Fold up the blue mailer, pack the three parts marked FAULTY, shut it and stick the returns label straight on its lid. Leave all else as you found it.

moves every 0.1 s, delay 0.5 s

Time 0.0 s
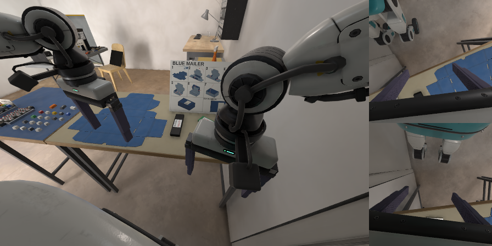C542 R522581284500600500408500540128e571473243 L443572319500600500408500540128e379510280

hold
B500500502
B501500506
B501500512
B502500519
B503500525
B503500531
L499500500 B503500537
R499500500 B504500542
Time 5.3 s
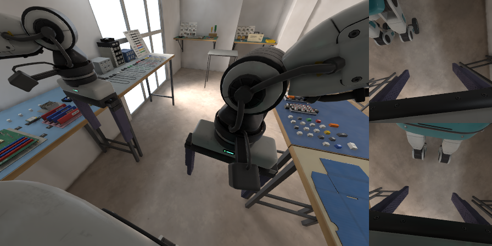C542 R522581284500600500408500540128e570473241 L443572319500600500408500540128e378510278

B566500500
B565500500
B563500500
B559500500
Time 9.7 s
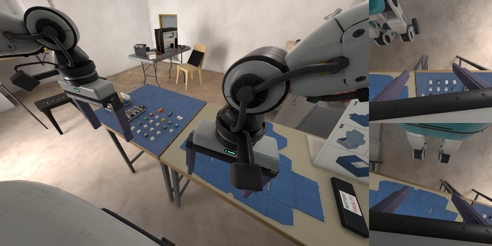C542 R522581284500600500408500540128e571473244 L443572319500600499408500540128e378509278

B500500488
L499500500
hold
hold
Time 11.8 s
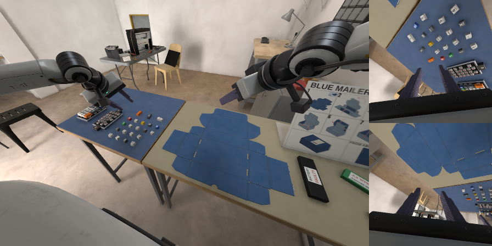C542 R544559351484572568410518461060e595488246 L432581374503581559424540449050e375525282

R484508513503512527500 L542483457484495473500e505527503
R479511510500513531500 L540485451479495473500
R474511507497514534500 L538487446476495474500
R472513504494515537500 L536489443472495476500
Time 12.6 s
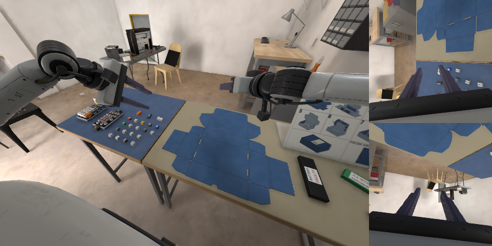C542 R548559374485544588402482492060e604514257 L467565355549571551490562423050e377551285

R486524494484518533500 L523507451464495496500e501487508
R492524491483517529500 L520512457467496501500e507491514
R496526489482516525500 L517517462469496506500e516502522
R500529487481516522500 L515524468471496512500e526514530
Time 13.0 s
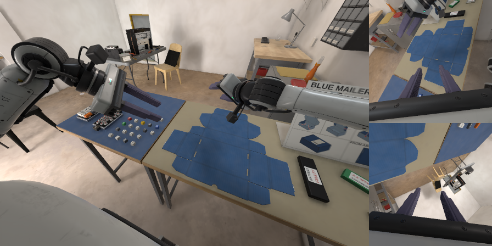C542 R536566375480545587428433519060e601530263 L482561330569568526514522403050e380557286

R504530484479516520500 L513530473475495517500e537520534
R507531480478514517500 L512536478480494522500e544518535
R508531476478512514500 L512540484485492526500
R509529473477510512500 L513542492491490528500
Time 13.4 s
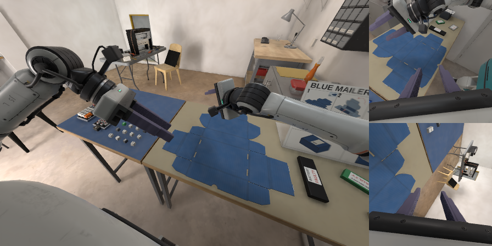C542 R530576372479555581477417551060e598541265 L492564309573569496523470407050e381554290

R509527470477508512500 L514543497497489529500
R508523467478505511500 L516542501504487528500
R506519465478503510500 L520539504511484525500e557487523
R504514465479501511500 L524533506516483521500e556472522
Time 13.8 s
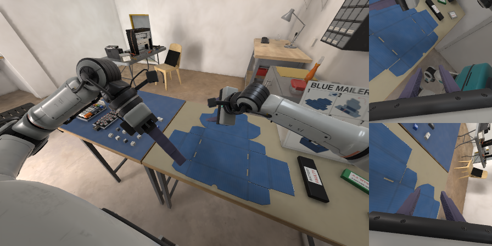C542 R531589365477572566516436575060e597546265 L498577296556578473540446427050e397561304

R502509466481499511500 L526527508519483517500e560467517
R501505477488499507500 L518516506514488510500e541476509
R500501491 L506505502506495503500e514489503
R499500499499500500500
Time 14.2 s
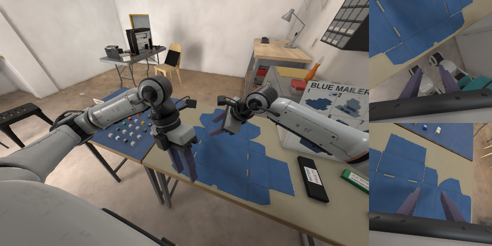C542 R535601352469585542536469588060e599550263 L505596294523594474572466439050e422565317

R500500500
hold
hold
R493515505 L495510497
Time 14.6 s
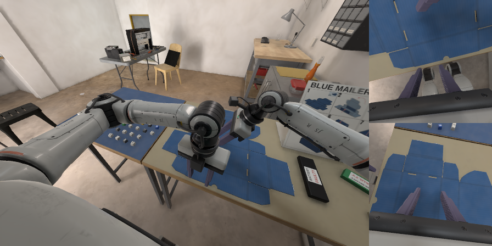C542 R536605339457588519538499592060e601553260 L514607297500600499589500454050e445553324

R487528509 L491518494499500500500
R488528507 L491519495
R494519503500500500500 L494514498
R497515501 L498512499
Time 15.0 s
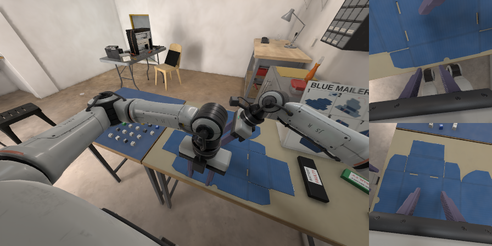C542 R536605338457588518538500592060e602553260 L515607297500600501589500455050e446552324

R498517500 L500510501
R498518500
L500502502
hold
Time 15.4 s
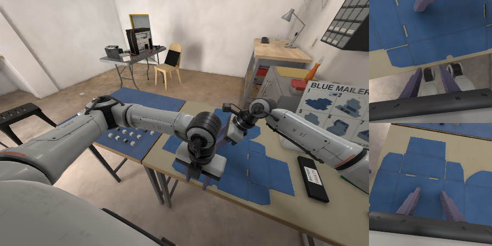C542 R532614340457588518538500592060e598557262 L512613295500600500589500455050e443556323

hold
hold
hold
L500501503
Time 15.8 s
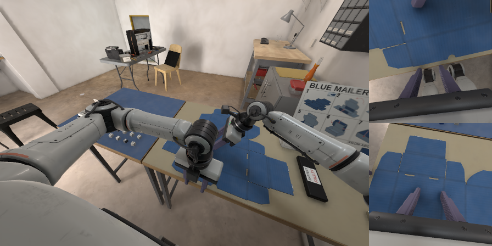C542 R532615342456588518538500592060e597558263 L511617296500600500589500455050e442558323

L500501504
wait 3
L501501503
L502501504
L502501506
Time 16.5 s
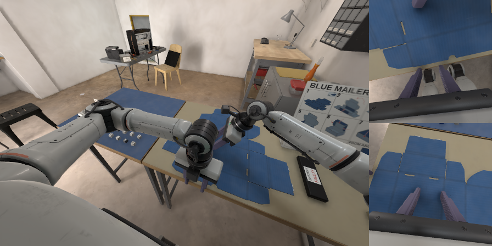C542 R532615342456588518538500592060e597558263 L511617296500600500589500455050e441558323

R497518499 L502501507
R496518497 L503501508
R496518496 L503501509
L504500510503499502500
L504498510505500505500
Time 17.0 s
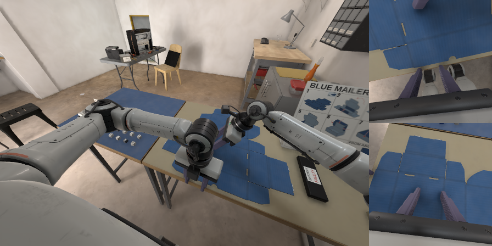C542 R532615342456588518538500592060e597558263 L511617297500600500589500455050e442558323

L504497510506500507500e523486503
L504497510507500507500e523479504
L505498510508496503500e515478504
L506499511509492498500e507480503
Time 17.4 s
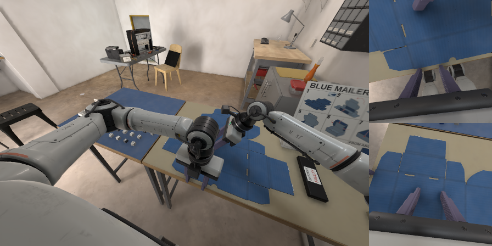C542 R532615341456588519538499592060e597558263 L512617297499600498589500455050e442558324

L505498510513493493500e502486502
L504497509517495491500
R496518497 L504494510518497492500
R497518498 L505490510518500496500e520481499
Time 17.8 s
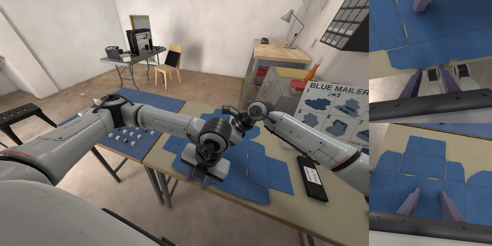C542 R532615342456588519538499592059e597558263 L512616298489599502589510456050e451553325

R500502502500500500500 L500501502499500500500e499500500
hold
hold
L501499500
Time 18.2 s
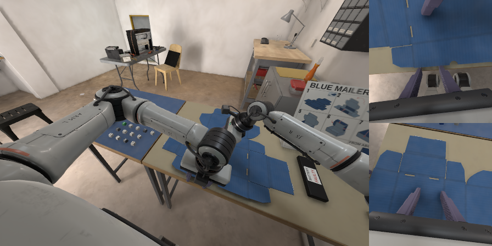C542 R532615342456588519538499592059e597558263 L513615298493598518593513466050e453547325

L501500500
hold
R501504499 L498501497491505499500
R501507499 L494501495479511497500
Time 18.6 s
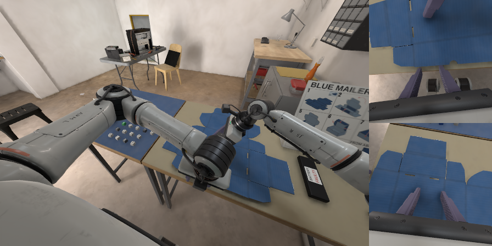C542 R532615341456588518538500592060e597557262 L512615298495597522594513467050e453546324

R501511499 L495503497481509496500
R501514499 L498506499491504498500
R501515499 L501506501
L501504502
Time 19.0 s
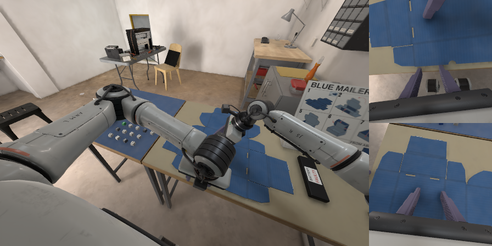C542 R532615341456588519538500592060e597558263 L513615298495597523594512467050e454546325

hold
L500502501
hold
hold
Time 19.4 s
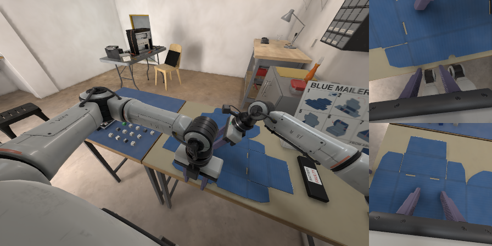C542 R532615342455587519538500592060e597558263 L511616297500600501589500455050e442549325

L501501502
L501501504
R500515498 L502502506
R500515497 L502502507
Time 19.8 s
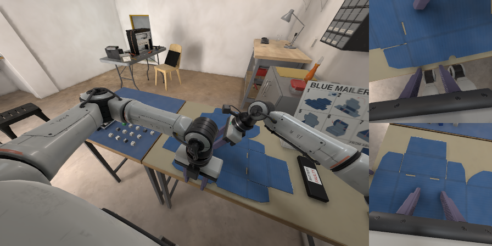C542 R532615342455587519538500592060e597558263 L511617297500600500589500455050e442549325

R499515496 L503501508
R499515495 L503501509
L503500508502500503500
R499515495 L503499508505500506500
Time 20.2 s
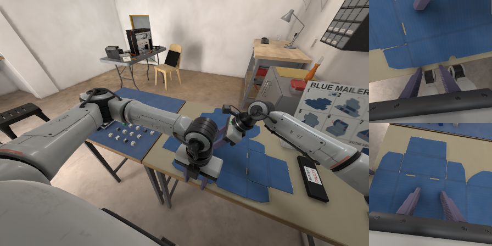C542 R532615342455587519538500592060e597558263 L511617298500600500589500455050e442549325

L503498508506500508500
L503497508507500507500
L504498509508495503500
L505499509509491499500
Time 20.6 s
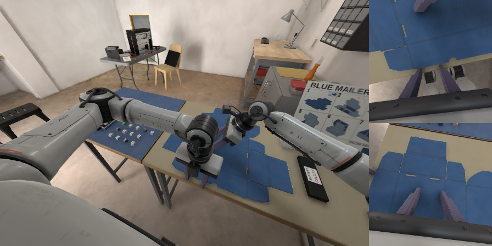C542 R532615342455587520539499592059e598558263 L512617299499600499589500455050e442549325

L504499508512492494500
L504497507516495491500
R499515496 L504494508518497493500
L504492508517499496500e516485500
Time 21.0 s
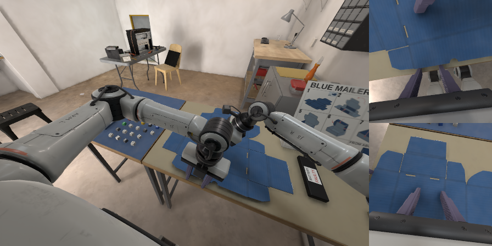C542 R532615342455587520539499592059e598558262 L512616299488599504589512455050e450547325

R499515497 L504494507511499498500e513486500
Le505494500
hold
hold
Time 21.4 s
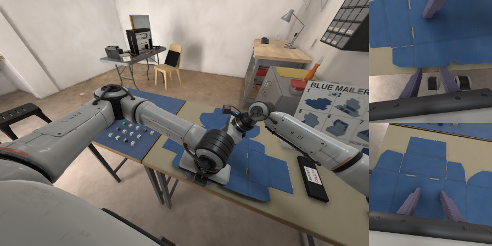C542 R532615342455587520539499592059e598558262 L513615299494597522594513467050e452547325

R500514498 L502494504504505501500e508485499
R500513499 L502489504507510504500e516473499
R501513499 L502488505507511507500e521470495
L503489508506511509500e520470494
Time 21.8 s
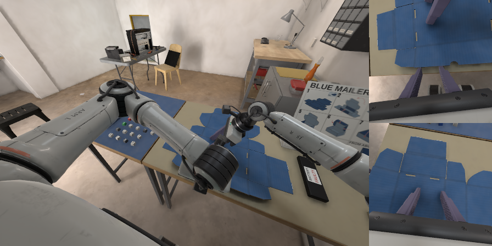C542 R532615342455587519539499592059e597558263 L513614300495594533594515469050e457543325

L504489512505515508500e511475495
L505491515505522505500
L506494519503529501500
L507495522500534498500
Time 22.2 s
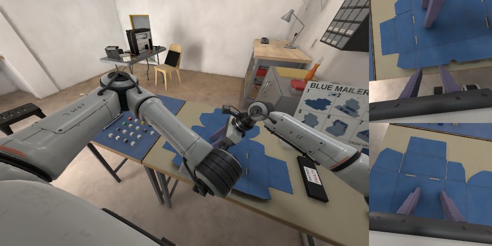C542 R532615342455587519538500592059e597558263 L513611301495592539589522461050e460538325

L506497522497537496500e433498508
L505499520493539495500e424503501
L505500518492537496500
L505500516492535498500
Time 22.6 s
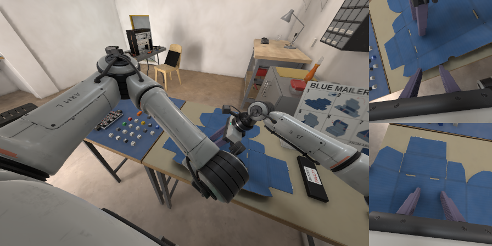C542 R532615342455587519538500592059e597558263 L514607304497589546572534439050e465527323

L506501514491535499500
L507501513491535500500
L507502511491533501500
L506501508494522500500
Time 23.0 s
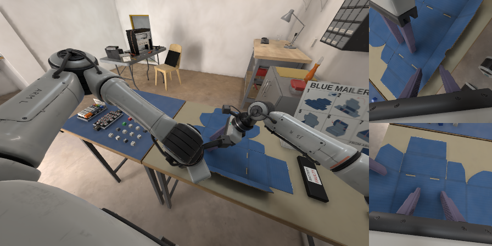C542 R532615342455587519538500592059e597558263 L516606311525591531529524407051e439526325

L503501506498509499500
hold
hold
L501504505499500501460
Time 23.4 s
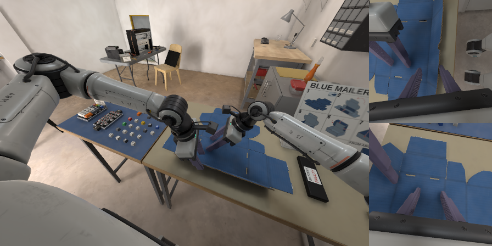C542 R532615342455587519538500592059e597558263 L519607315534594501477510403051e423527322

L501507506498501502460
L502509506497501502460
L501509506496501501500
L501508506498500501461
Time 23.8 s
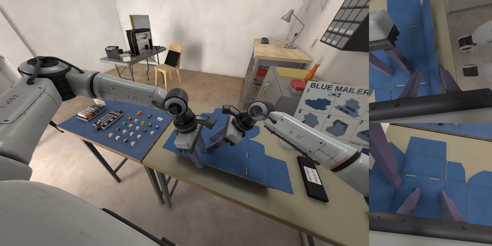C542 R532615342455587519538500592059e597558263 L520607316534594493463506407051e423529323

L501505504
hold
hold
hold
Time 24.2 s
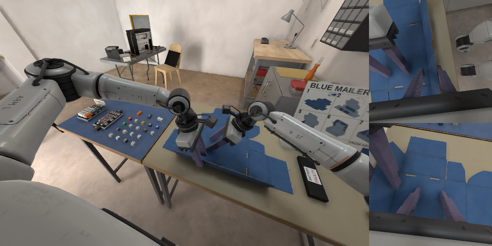C542 R532615342455587519538500592059e597558263 L520609317532594488462501408027e425530323

hold
hold
hold
R506489497499500498460
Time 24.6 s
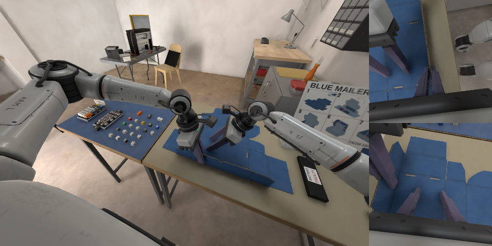C542 R532615342455587519538500592059e597558263 L520610318532594487462500408003e425531324

R513467493498500497500
R521456485499500497500
R529466473498500495500 L499502500
R537478464498500494500 L500506500
R541486458497500494500 L500510500
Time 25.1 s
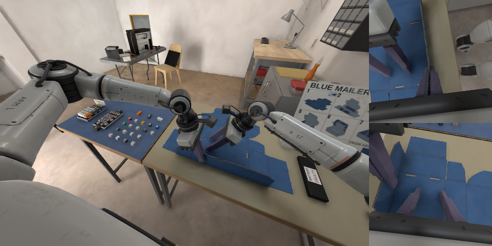C542 R532615342455587519538500592059e597558263 L520610318532594488462501408003e425531323

R541490455496500494500 L500511500
R539493453495499493500
R533496449496499494500
R525500446497500495500
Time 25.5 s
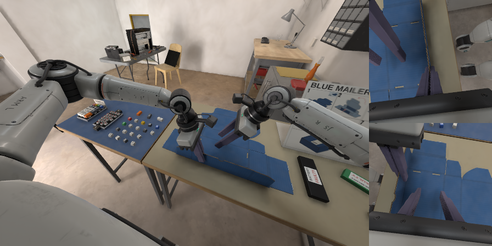C542 R541601334460590517539500592045e605550259 L520610317532594487462501408003e425531323

R516506447497500496500
R508514453497499497500
R500529467497499498500
R496539483
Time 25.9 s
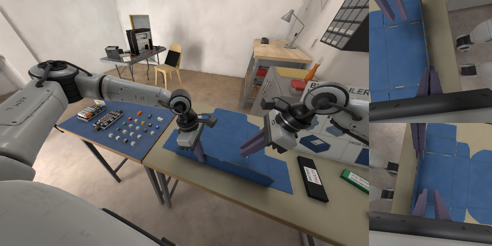C542 R558596315470594514539499592019e619546244 L520610318532594488462501408003e425531324

R508528500
R524510515
R525501526
R516500532
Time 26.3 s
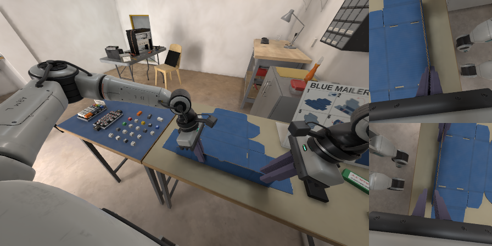C542 R566598293476596512539499592019e628546227 L520610318532594488462501408003e425531324

R503500538
R490501540
R482501533 L499511499
R478501523
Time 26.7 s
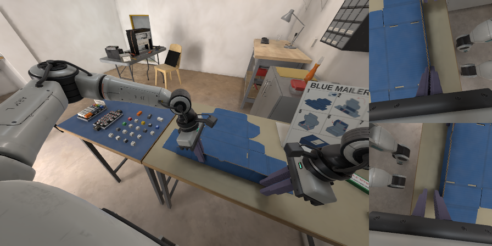C542 R570609291476597510538500592019e629549223 L520610318532594488462501408003e425531324

R475501514e489498519
R472500507
R472500499
R476501493
